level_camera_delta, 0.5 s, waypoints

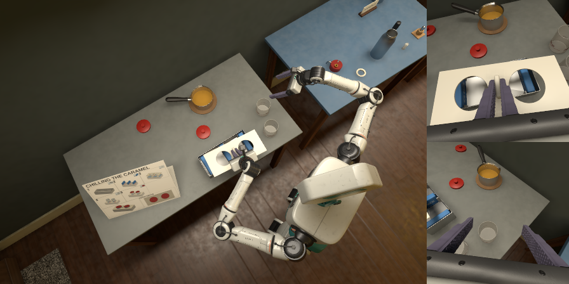R 219 1362 769, -60 76 22, 35 0 94, 112. L -3 1449 444, -28 78 56, 89 0 45, 11. Base. Camera 1630, -8 94 33, 100 8 0

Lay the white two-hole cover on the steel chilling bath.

R500500499500500500500 L485562481500490500489 B500500500
